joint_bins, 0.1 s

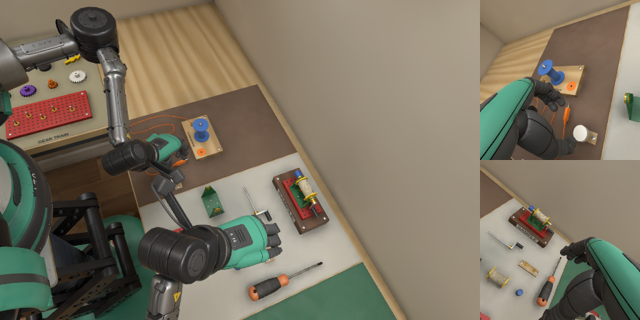R joints 42 73 -12 136 68 -93 47, 422 -263 228, 0 0 -100, 100 0 0, 96, tips 15 -12 123, 21 106 124, 4 106 125, -13 107 122, -28 104 102. L joints 91 21 -96 122 54 -115 137, 388 24 80, 3 0 -100, -77 -64 -2, 49, tips 15 -16 124, 23 -80 125, 6 -79 125, -10 -40 65, -21 -39 59. Torso joints 238. Base. Camera 331 -373 785, 27 42 -87, 89 -45 6

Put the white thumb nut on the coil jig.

128 128 128 128 128 128 128 255 128 128 128 128 128 128 128 128 128 128 128 128 128 128 128 130 125 125 125 132 129 132 125 127 129 128 128 128 128 128 128 128 128 128 128 128 128 128 128 128 128 128
